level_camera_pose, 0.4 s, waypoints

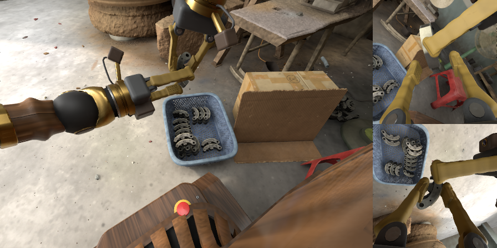R -8 212 323, -31 95 2, -93 -30 -21, 24. L -11 235 296, 83 12 55, 36 -87 -35, 55. Camera 660, 1 80 60, 100 -1 0
R498553331469595502407470479024 L497559324583512555536413465055

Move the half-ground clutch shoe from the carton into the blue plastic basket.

R498553331469595502407470479000 L497559324583511555535414464017
